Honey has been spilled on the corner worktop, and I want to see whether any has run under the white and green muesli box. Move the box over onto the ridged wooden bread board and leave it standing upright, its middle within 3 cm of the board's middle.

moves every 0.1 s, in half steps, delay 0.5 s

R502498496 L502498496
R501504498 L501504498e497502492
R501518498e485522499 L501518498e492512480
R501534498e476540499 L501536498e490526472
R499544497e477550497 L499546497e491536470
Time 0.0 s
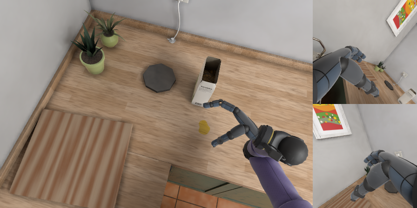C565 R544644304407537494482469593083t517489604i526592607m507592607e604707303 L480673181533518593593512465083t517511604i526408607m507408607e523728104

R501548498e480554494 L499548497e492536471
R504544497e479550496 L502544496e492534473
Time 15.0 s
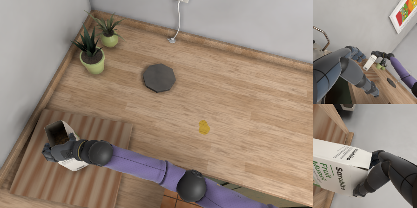C565 R427696304452556568416493446067t515496606i526579607m507579607e536685270 L480688181533518593593512465083t517511604i526408607m507408607e519739092

R513480489
R520464479t501501500
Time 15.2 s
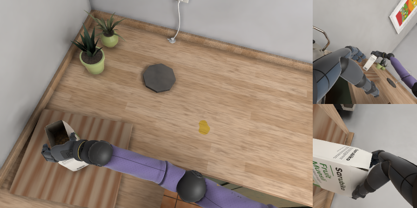C565 R427696304452556568416493446078t515491605i526586607m507586607e536684269 L479688181533518593593512465083t517511604i526408607m507408607e519739092

R526452468t500502501
R530446452t499502501
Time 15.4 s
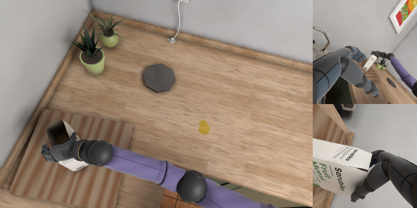C565 R427696304452556568416493446083t516488604i526587607m507587607e536684269 L480688181533518593593512465083t517511604i526408607m507408607e519739092

R533446441
R539454430
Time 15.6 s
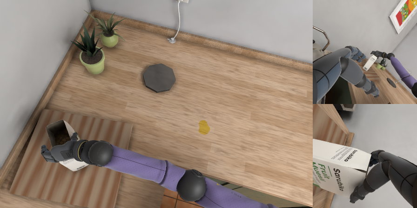C565 R427695303452556568416494446083t518486603i526591607m507591607e536685270 L479688181533518593593512465083t517511604i526408607m507408607e519739092

R540464428
R533476436
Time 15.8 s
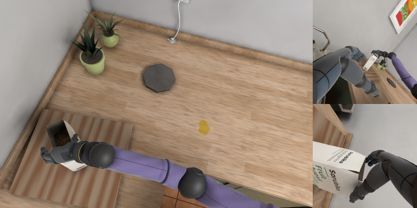C565 R429691301452556568416493446083t518487603i526592607m507592607e538687272 L479688181533518593593512465083t517511604i526408607m507408607e519739092

R527486449
R520492465500498500500
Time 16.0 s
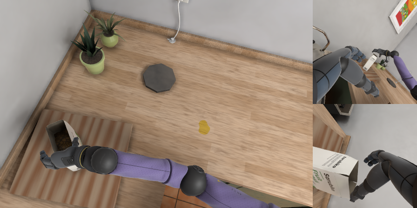C565 R432686295452556568416493446083t518488604i526592607m507592607e539689274 L480688181533518593593512465083t517511604i526408607m507408607e519739092

R513496480
R507498490500500500500
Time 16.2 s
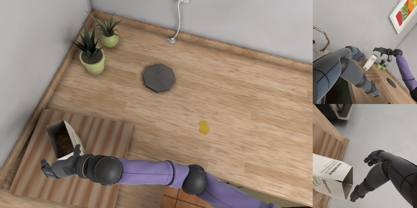C565 R437681288452556568416493446083t517488604i526592607m507592607e540691275 L479688181533518593593512465083t517511604i526408607m507408607e519738092

hold
R503496499
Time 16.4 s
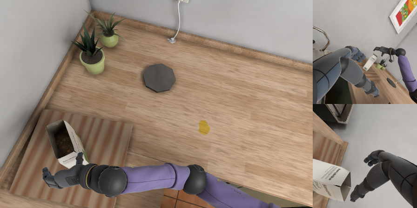C565 R440680281452556568416493446083t517489604i526592607m507592607e540693276 L480688181533518593593512465083t517511604i526408607m507408607e519739092

hold
hold
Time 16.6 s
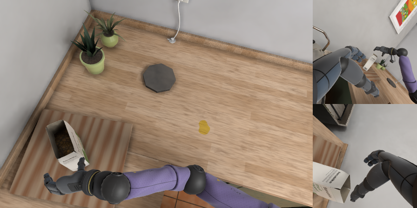C565 R442679278452555568416493446083t517489604i526592607m507592607e540695276 L479688180533518593593512465083t517511604i526408607m507408607e519739092

hold
R504496502
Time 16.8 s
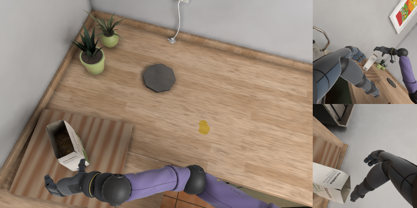C565 R442679277452555568416493446083t517489604i526592607m507592607e540695276 L479688181533518593593512465083t517511604i526408607m507408607e519739092

hold
hold
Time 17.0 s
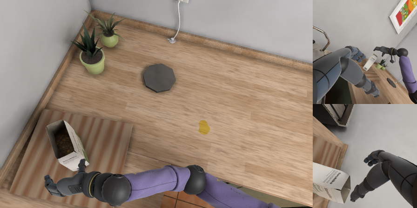C565 R442679277452555568416493446083t517489604i526592607m507592607e540695276 L479688181533518593593512465083t517511604i526408607m507408607e519739092

hold
hold
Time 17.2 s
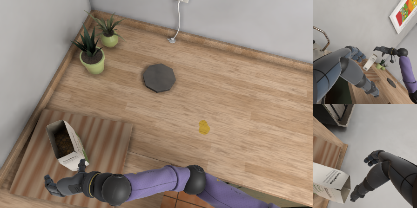C565 R442679277452556568416493446083t517489604i526592607m507592607e540695276 L479688181533518593593512465083t517511604i526408607m507408607e519739092

hold
hold
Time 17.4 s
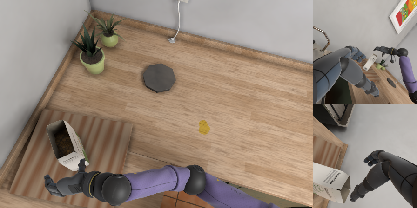C565 R442679278452556568416493446083t517489604i526592607m507592607e540695276 L479688181533518593593512465083t517511604i526408607m507408607e519739092

hold
hold
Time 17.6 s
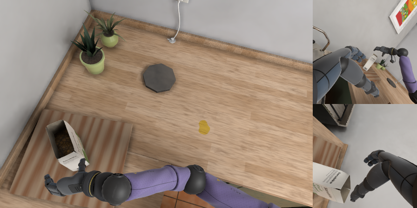C565 R442679278452556568416493446083t517489604i526592607m507592607e540695276 L479688181533518593593512465083t517511604i526408607m507408607e519739092

hold
hold
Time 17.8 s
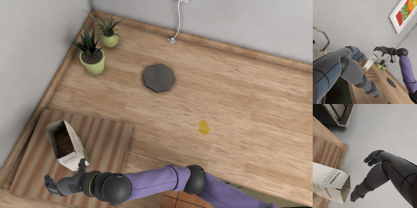C565 R442679278452556568416493446083t517489604i526592607m507592607e540695276 L479688181533518593593512465083t517511604i526408607m507408607e519739092

hold
R503498499
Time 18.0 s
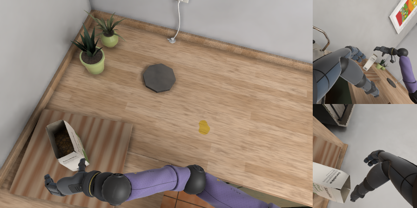C565 R442679278452556568416493446083t517489604i526592607m507592607e540695276 L479688181533518593593512465083t517511604i526408607m507408607e519739092

hold
hold
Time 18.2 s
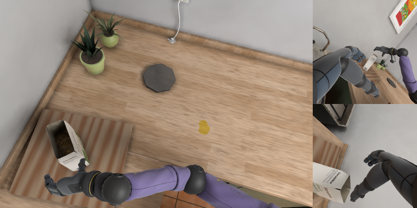C565 R442679278452556568416493446083t517489604i526592607m507592607e540695276 L479688181533518593593512465083t517511604i526408607m507408607e519739092

hold
hold
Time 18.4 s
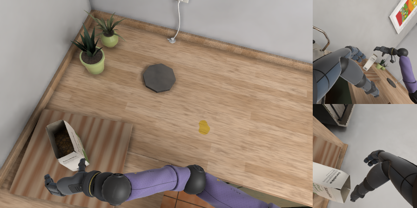C565 R442679278452556568416493446083t517489604i526592607m507592607e540695276 L479688181533518593593512465083t517511604i526408607m507408607e519739092

hold
hold
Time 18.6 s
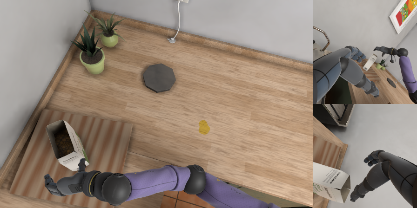C565 R442679278452556568416493446083t517489604i526592607m507592607e540695276 L479688181533518593593512465083t517511604i526408607m507408607e519739092

hold
hold
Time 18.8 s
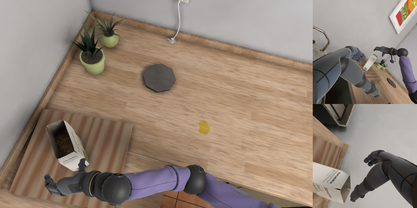C565 R442679278452556568416493446083t517489604i526592607m507592607e540695276 L479688181533518593593512465083t517511604i526408607m507408607e519739092

done
